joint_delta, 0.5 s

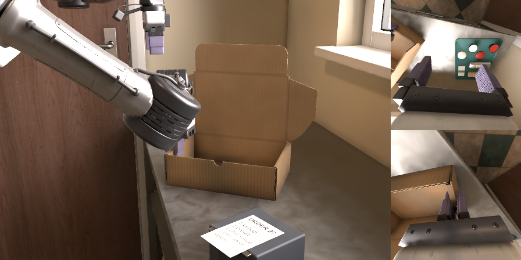R joints 53 6 -87 90 53 -89 26, 403 76 66, 0 -1 -100, -84 54 0, 9. L joints 66 73 -67 126 84 -94 52, 395 347 292, 0 0 -100, 0 100 0, 94. Torso joints 393. Base. Camera 254 -966 466, 18 93 -31, 98 -20 -2

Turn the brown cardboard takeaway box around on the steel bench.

R482432548399470490656491
